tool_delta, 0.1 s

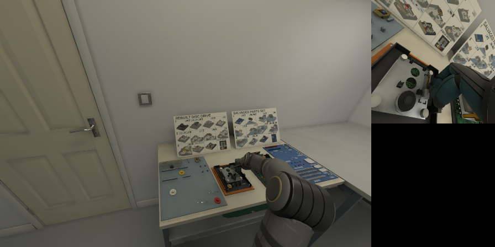R 307 594 533, 0 100 1, 14 -1 99, 0, tips 17 37 68, 15 39 104, 5 36 62. Base. Camera 630, 0 46 89, 100 0 0

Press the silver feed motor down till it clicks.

R502497509502500500500t500500500i500502500m500500501 B500500500
